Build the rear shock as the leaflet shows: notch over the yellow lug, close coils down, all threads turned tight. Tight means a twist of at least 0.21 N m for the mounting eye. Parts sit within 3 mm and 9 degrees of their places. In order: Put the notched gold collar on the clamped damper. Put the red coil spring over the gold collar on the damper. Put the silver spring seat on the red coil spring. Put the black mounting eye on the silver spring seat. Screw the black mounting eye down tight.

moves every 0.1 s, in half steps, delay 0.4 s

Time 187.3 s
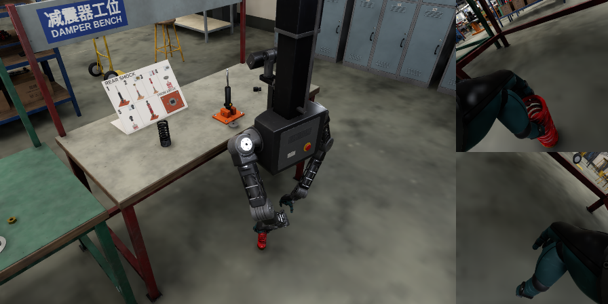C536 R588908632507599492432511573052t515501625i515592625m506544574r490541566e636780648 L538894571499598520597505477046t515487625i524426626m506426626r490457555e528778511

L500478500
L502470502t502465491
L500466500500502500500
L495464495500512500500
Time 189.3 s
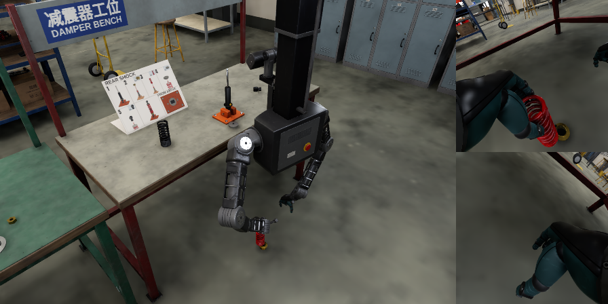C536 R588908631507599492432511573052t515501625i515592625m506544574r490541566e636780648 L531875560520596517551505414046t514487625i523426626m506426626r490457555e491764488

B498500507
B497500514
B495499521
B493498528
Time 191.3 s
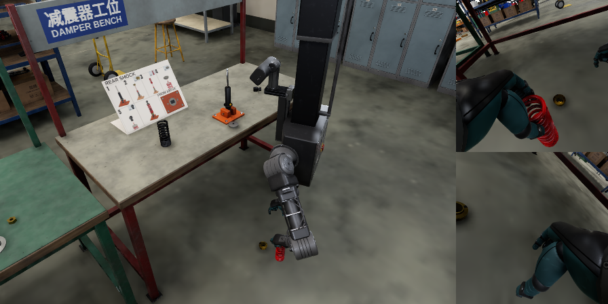C536 R569908619510599498403510523052t515501625i515592625m506544574r490541566e599780659 L561875529507596525590504457046t515487625i523426626m506426626r490457555e567764446

B479516583
B481517581
B483517578
B485517575
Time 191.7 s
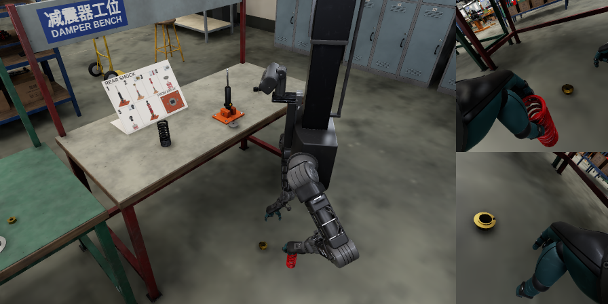C536 R561908606510599500401510498052t515501625i515592625m506544574r490541566e581780653 L576875517501597526598504481046t515487625i523426626m506426626r490457555e603764438

B487516571
B489515567
B491515561
L500498502 B492514556
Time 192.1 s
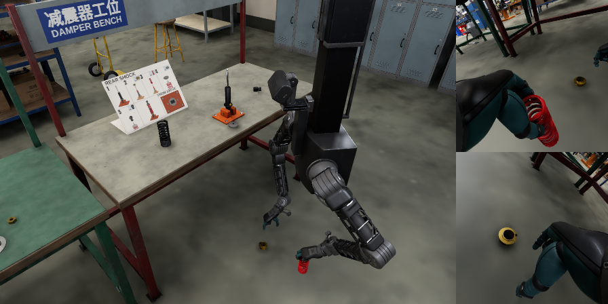C536 R555908590510599503404510474052t515501625i515592625m506544574r490541566e563780640 L591875507495597525600504505046t515487625i523426626m506426626r490457555e636764438

B494512550
B496510544
B496509538
B497507531
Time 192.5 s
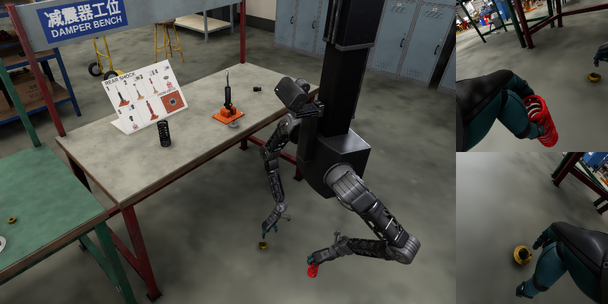C536 R552908576509599505411511455052t515501625i515592625m506544574r490541566e549780626 L604875502490597524597504525046t515487625i523426626m506426626r490457555e662764442

B498505524
B499504516
Lt504465491 B500503509
hold
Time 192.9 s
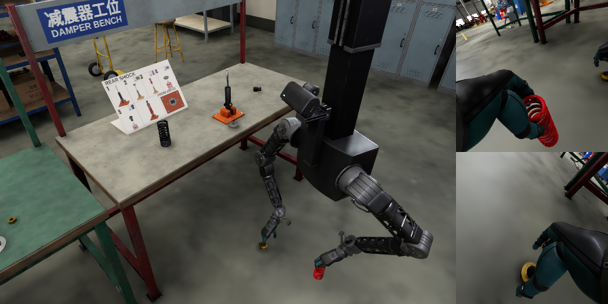C536 R550908565509599506418510444052t515501625i515592625m506544574r490541566e541780615 L612875498487597522593504538046t515487625i523426626m506426626r490457555e677764448

hold
hold
hold
R500500500
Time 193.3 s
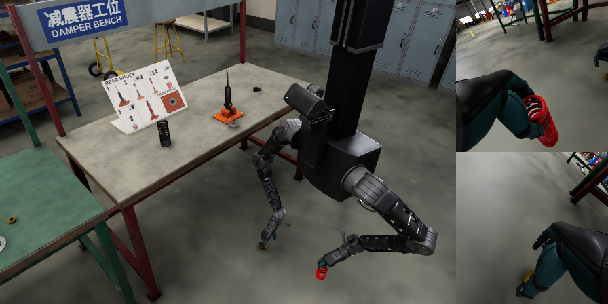C536 R550908561508599507421511440052t515501625i515592625m506544574r490541566e538780610 L615875498486597521590504543046t515487625i523426626m506426626r490457555e683764451

hold
hold
hold
hold
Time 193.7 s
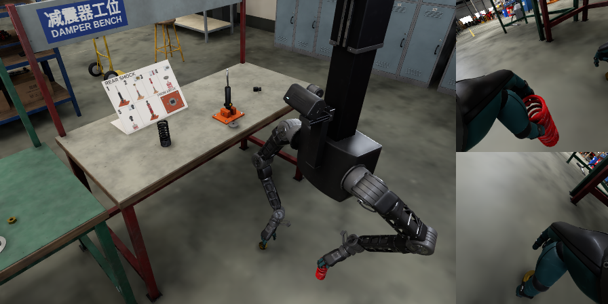C536 R549908561508599507421511440052t515501625i515592625m506544574r490541566e538780610 L615875498486597521590504543046t515487625i523426626m506426626r490457555e683764451

Ri500501500
Rt500498500i502504500m500500509
Rt500493500i505508500m499509530
Rt500489499i506509500m499538547
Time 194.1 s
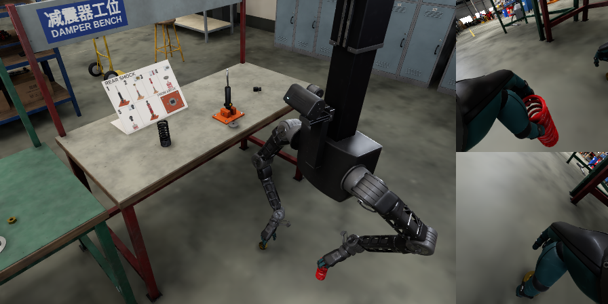C536 R549908561508599506421511440052t515501625i515592625m506544574r490541566e538780610 L614875498486597521590504543046t515487625i523426626m506426626r490457555e683764451

Rt500490498i506509499m500553540
Rm501550520
Rt500497499m501529503
Ri501501500m501514499
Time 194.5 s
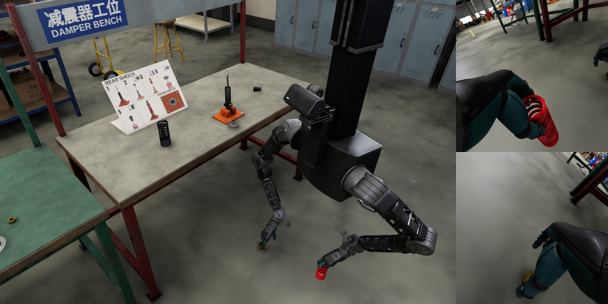C536 R549908561508599507421511440057t515498625i517596626m506544586r490541566e538780610 L614875498486597521590504543046t515487625i523426626m506426626r490457555e683764451

hold
hold
hold
hold
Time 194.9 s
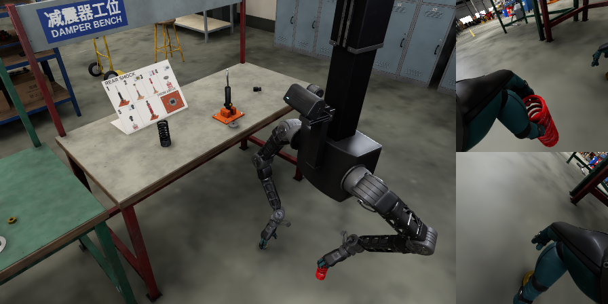C536 R549908561508599507421511440096t515489623i523605625m506601626r490541566e538780610 L615875498486597521590504543046t515487625i523426626m506426626r490457555e683764451

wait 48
R490510513500502502500t500504501i500497501m500497500 L479506505500514500500
R478520529497502504500t500510502i500493501m500488500 L458516510500528500500
R470526540497502504500i500493501 L446520513500534500500
R466526542497504504500t500507501i500495500m500496500 L452518513500530500500
R470524538497504504500t500504500i500496500m500497500 L471510508500518502500
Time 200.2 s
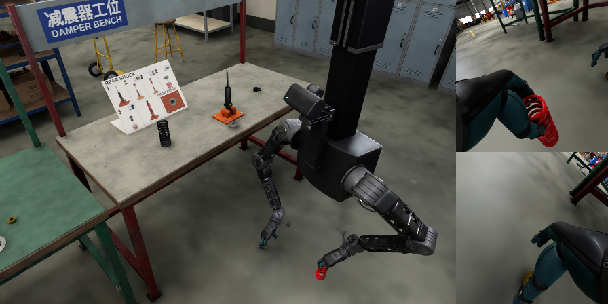C536 R549908561508599507421511440096t515488623i524605624m506607626r490541566e538780610 L615875498486597521590504543046t515487625i523426626m506426626r490457555e683764451

R479520531497504504500t500503500i500496500
R492512517498502502500t500506501m500495500r500500499
Rt500501500m500499500r500499500
Rt500508501i500496501m500496500r500500499
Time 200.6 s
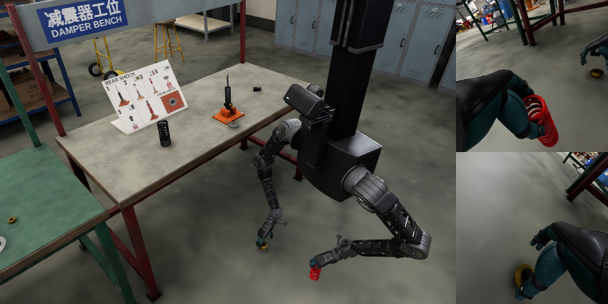C536 R544913568506600505420507441084t515497625i523598626m506596626r490541566e540781610 L605879500491597524597504523046t515487625i524426626m506426626r490457555e677769449

R496500499t500497499i500501500m500500499r500500501
Rt500504500i500497500m500497500r500500499
Rt500496499i500501499m500502500r500500501
R504500501 L504498503
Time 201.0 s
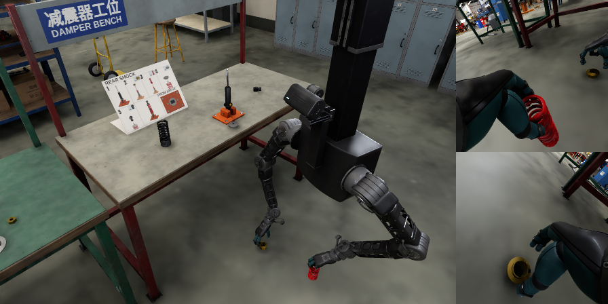C536 R541916572505600503419505442076t515502625i523594626m506593626r490540566e541782609 L605880501491597524598505520046t515487625i523426626m506426626r490457555e676770449

L504498503500502498500
hold
R498500502 L498498500
hold
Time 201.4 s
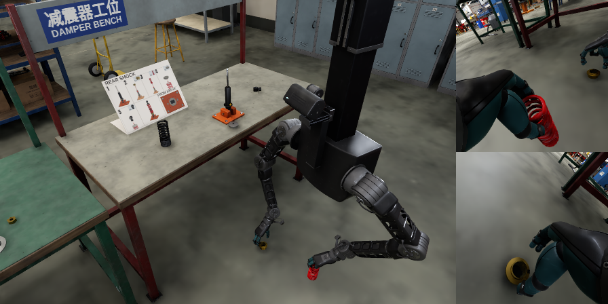C536 R541916573504600503419505442072t515504625i523591626m506591625r490540566e541782609 L604880501490597524598505520046t515487625i523426626m506426626r490457555e676770449

hold
R502510500500512502500t500503500i500497500m500498500r500500499
R504520499497524504500t500508501i500495501m500496500r500500497
R506526497497530506500t500503500i500498500m500498500r500500499
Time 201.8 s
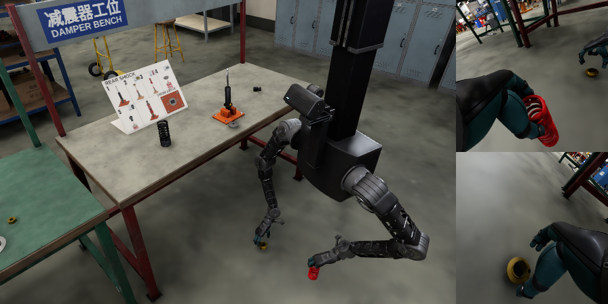C536 R541916573504600503419505442077t515501624i523593625m506593625r490540567e541782609 L604880501491597524598504519046t515487625i523426626m506426626r490457555e676770449

R505528497497528506500t500499500i500501500r500500501
R502526498499520504500m500501500
R498520500500512502500r500500501
R498518502
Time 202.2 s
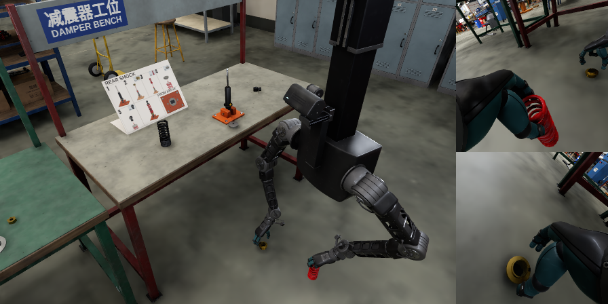C536 R541918573503600502414504449072t515504625i523591625m506591625r490540565e545784607 L604880502491597524598504519046t515487625i524426626m506426626r490457555e676770449

R500518502t500499500
R502518500
R502516498
R500510498
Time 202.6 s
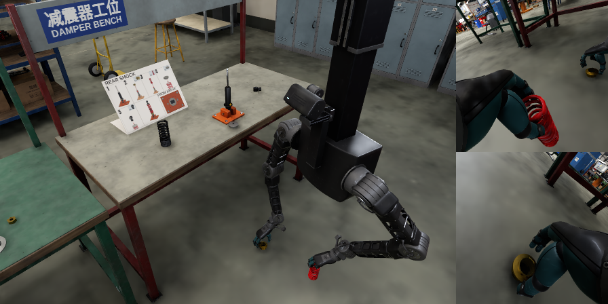C536 R541923572501600500407501463073t515503625i523591625m506591625r490540566e552788599 L605880501492597524598504519046t515487625i523426626m506426626r490457555e676770449

hold
hold
hold
hold
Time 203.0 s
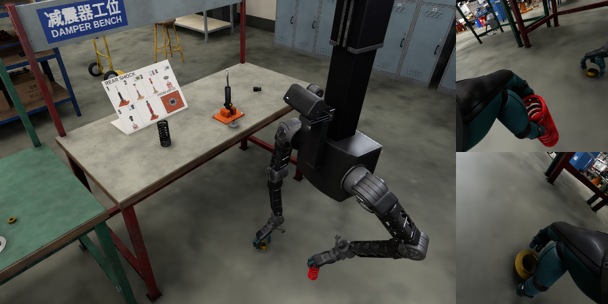C536 R541927572501600500407501463074t515502625i523591625m506591625r490540566e558790591 L604880501491597524598504519046t515487625i523426626m506426626r490457555e676770449

hold
hold
R501500496
hold
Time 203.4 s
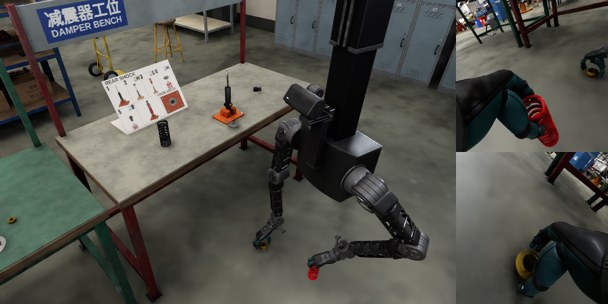C536 R541927573501600500407501463074t515502625i523591625m506591625r490540566e559791589 L604880501491597524598504519046t515487625i524426626m506426626r490457555e676770449

hold
hold
hold
Rt500504500i500495500m500495500
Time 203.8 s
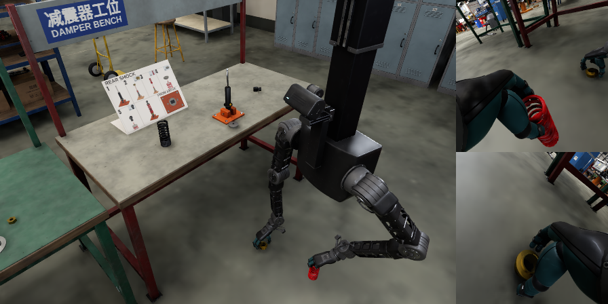C536 R541927572501600500407501463074t515502625i523591625m506591625r490540566e559791589 L604880501491597524598504519046t515487625i523426626m506426626r490457555e676770449

hold
Rt500504500i500495500m500495500
Rt500504500i500495500m500495500
Rt500504500i500495500m500495500
Rt500504500i500495500m500495500
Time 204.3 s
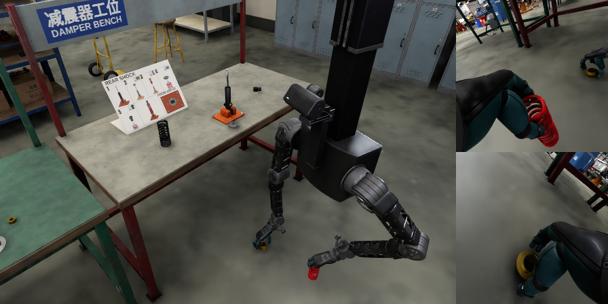C536 R541927572501600500407501463072t515503625i523590625m506590625r490540566e559791589 L604880501491597524598504519046t515487625i524426626m506426626r490457555e676770449

Rt500504500i500495500m500495500
Rt500504500i500495500m500495500
Rt500499500i500495500m500495500
Ri500495500m500495500
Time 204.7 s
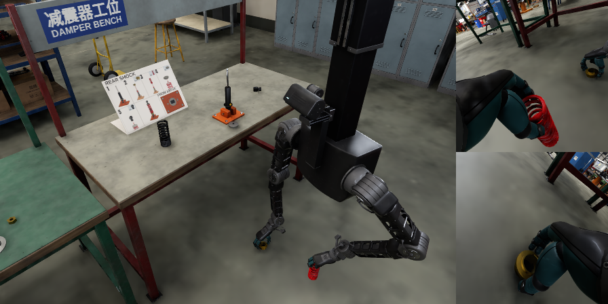C536 R541927572501600500407501463060t515508625i523583625m506583625r490540566e559791589 L604880501491597524598504519046t515487625i523426626m506426626r490457555e676770449

R500500500t500503500i500499500m500499500
Rt501511499i500499500m500498499r500500498
Rt501517498i500497499m500497498r500500497
Rt501516498i500494499m500495498
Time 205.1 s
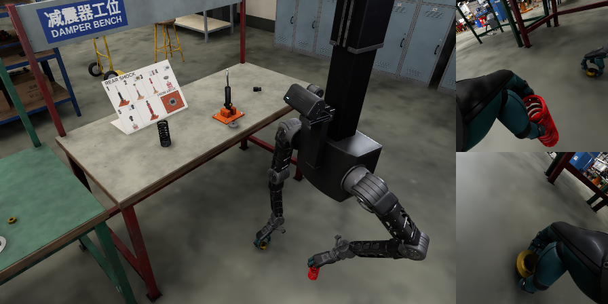C536 R541927572501600500407501463052t515511625i523578625m506578625r490540566e559791589 L604880501491597524598504519046t515487625i523426626m506426626r490457555e676770449

Rt500515498i499491499m500491498r500500497
Rr500500497
hold
Rr500500497
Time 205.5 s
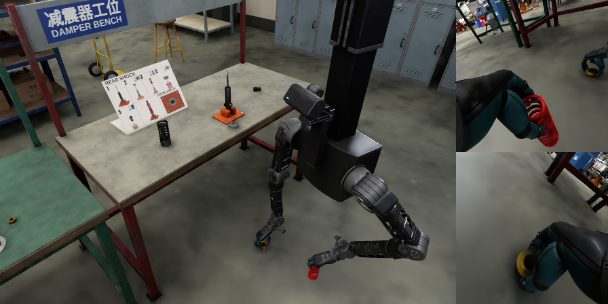C536 R542927572501600500407501463050t515512624i524578625m506577625r490540565e559791589 L605880501491597524598504519046t515487625i523426626m506426626r490457555e676770449

hold
hold
Rr500501497
hold
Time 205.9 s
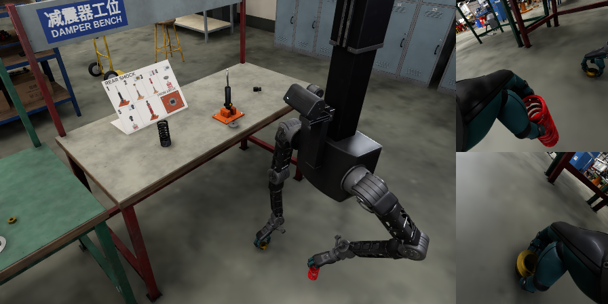C536 R541927572501600500407501463049t515513624i524576625m506576625r490540561e559791589 L604880501491597524598504519046t515487625i524426626m506426626r490457555e676770449

hold
Rt501516499r500501499
hold
hold
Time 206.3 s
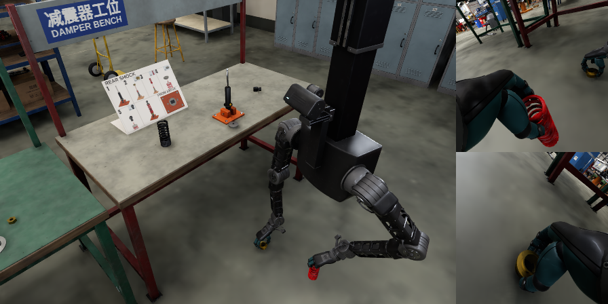C536 R541927572501600500407501463049t515513624i524576625m506576625r490541558e559791589 L604880501491597524598504519046t515487625i523426626m506426626r490457555e676770449

hold
hold
R498498502
hold
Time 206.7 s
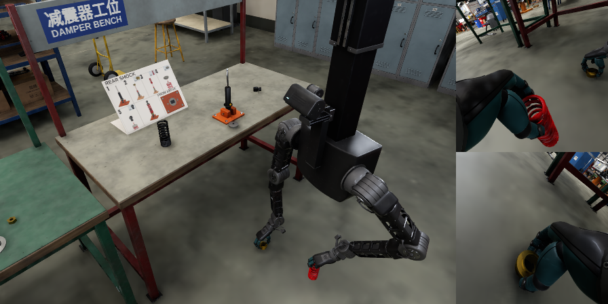C536 R541927572501600500407501463049t515512625i524576625m506576625r490542556e559791589 L604880501491597524598504519046t515487625i523426626m506426626r490457555e676770449

hold
hold
hold
R502492500
R500482498
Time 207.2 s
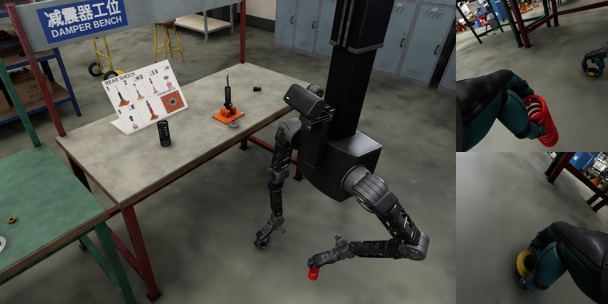C536 R541927572501600500407501463049t515512625i524576625m506576625r490542556e558790590 L604880501491597524598504519046t515487625i523426626m506426626r490457555e676770449

R500472498
R503466494e461482549
R510462489
R515458482
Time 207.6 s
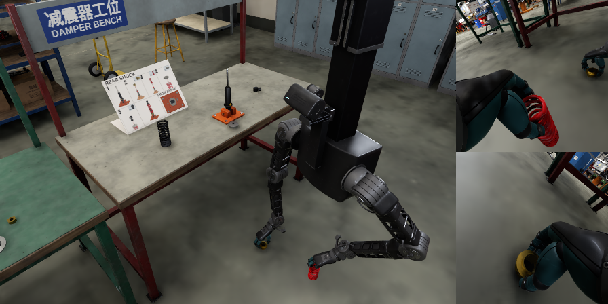C536 R542926572501600500407501463049t515512625i524576625m506576625r490542556e557790592 L605880501491597524598504519046t515487625i523426626m506426626r490457555e676770449

R519456480
R518460484
R509476491
R503492496
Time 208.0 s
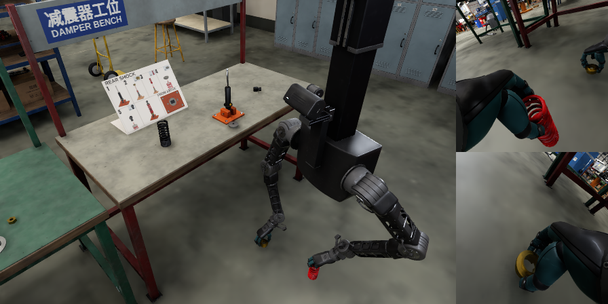C536 R543919571501600501407501463049t515512625i524576625m506576625r490542556e550786602 L604880501491597524598504519046t515487625i523426626m506426626r490457555e676770449

hold
hold
hold
hold
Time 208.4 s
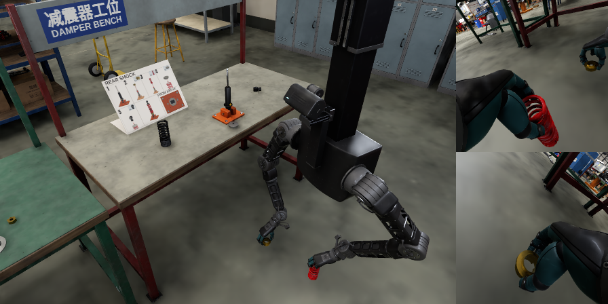C536 R545912568501600501407501463049t515512625i524576625m506576625r490542556e546783609 L604880501491597524598504519046t515487625i523426626m506426626r490457555e676770449

Rt502516498m500493499r500501500
R500500500
hold
hold
hold
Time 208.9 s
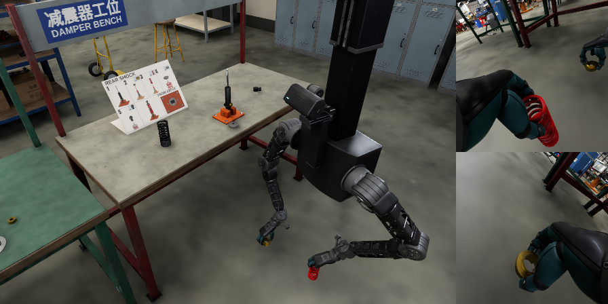C536 R546912568501600500407501463049t515512625i524576625m506576625r490542556e546783609 L604880501491597524598504519046t515487625i523426626m506426626r490457555e676770449

hold
R502500502 B500499498
B500498490
Lt505465491i499518495m499516495 B501496479
B502493468
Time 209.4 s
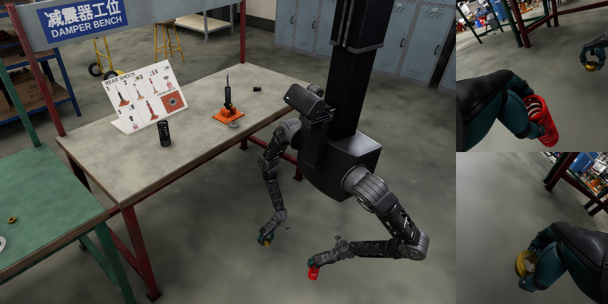C536 R546912568501600500407501463049t516513625i524576626m506576626r490543556e546783609 L604880501491597524598504519046t515487625i523426626m506426626r490457555e676770449

B503490459
L497498504 B504488449
R495498503 B505487441
B506485433
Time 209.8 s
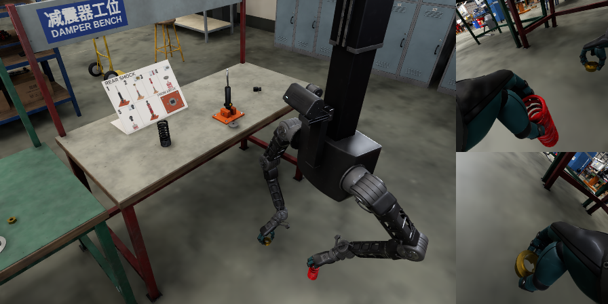C536 R547912570501600500406501466049t516513625i524576626m506576626r490543556e549783612 L603880502492597524599504516046t515487625i524426626m506426626r490457555e673770448

B508484428
B510484423
B510483420
Lt502465491 B511483419
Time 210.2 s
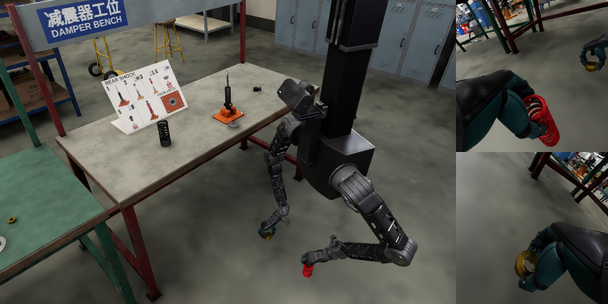C536 R549912582501600500402501480049t516513625i524576626m506576626r490543556e557783622 L596880506496597525600504502046t517487625i525426625m506427626r490457555e657770443

B513485419
B514486421
B513487424
B513488429
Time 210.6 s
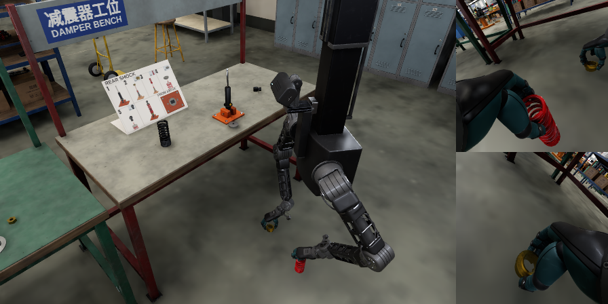C536 R556912597501600500400501502049t516513625i524576626m506576626r490543556e573783636 L584880513501597525598504479046t517487625i525426625m506427626r490457555e630770438

Rt500516498 B512490435
B511492442
B510495450
L501496496 B508496460
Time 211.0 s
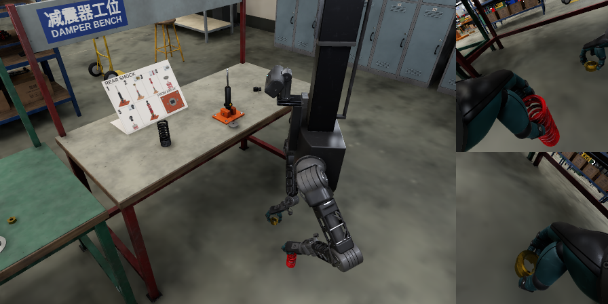C536 R565912611501600500403501526049t516513625i524576626m506576626r490543556e590783644 L573880523507597524590504457046t516487625i525426625m506427626r490457555e600770439

B506496470
B504498481
B502500491
hold
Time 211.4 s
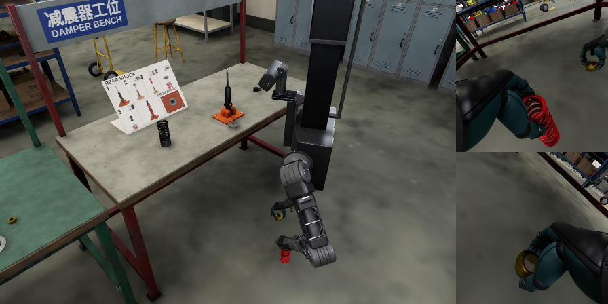C536 R573912619501600500409501542049t515513625i524576626m506576626r490543556e604783646 L565880531512597523581504442046t516487625i525426625m506427626r490457555e576770443

hold
hold
hold
hold
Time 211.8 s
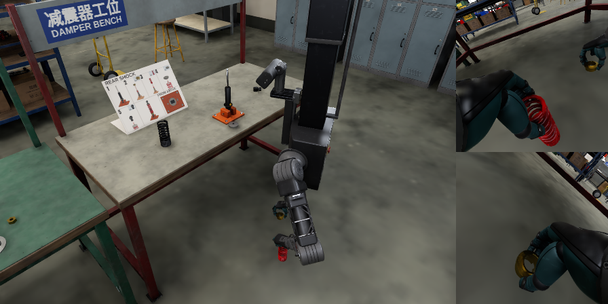C536 R576912621501600500412501548049t515513625i524576626m506576626r490543556e608783646 L563880533513597522577504437046t516487625i525426625m506427626r490457555e568770445

hold
hold
hold
R500498500 L500496498
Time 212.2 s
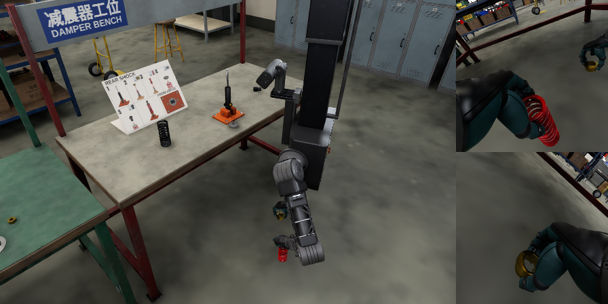C536 R576912620501600500412501548049t515513625i524576626m506576626r490543556e608783646 L563880533513597522577504437046t516487625i525426625m506427626r490457555e568770445

R500494500 L500492500
R500486502e500488500 L500486502e500486498
R500480500e498478498 L500478500e500478500
R500474500e499472496 L500472500e500472500
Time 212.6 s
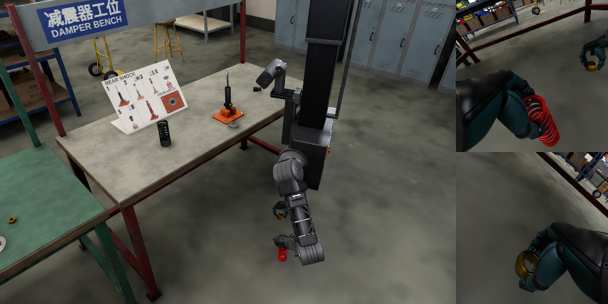C536 R576912620501600500412501548049t515513625i524576626m506576626r490543556e608783646 L563880533513597522577504437046t516487625i525426625m506427626r490457555e568770445

R498468498e500468498 L498466500e500468500
R500462500e500462500 L500460500e500460498
R500456500e502458502 L500454500e501456496
R500450502e503454508 L500448500e501452494
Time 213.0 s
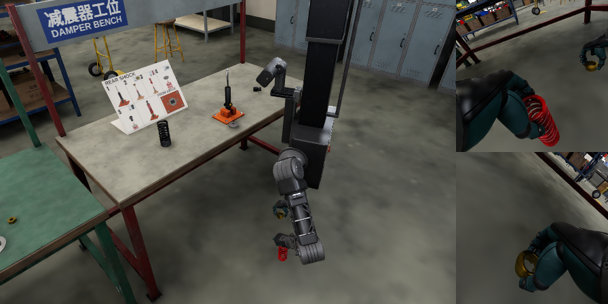C536 R576910621501600500412501548049t515513625i524576626m506576626r490543556e608781647 L563878533513597522577504437046t516487625i525426625m506427626r490457555e568767445

R500448500e505452511 L500446500e499452492
R500452500e503454506 L500448500e499454494
R500456500e500458502 L500454500e500456498
R500458500e498458498 L498458500e500458500
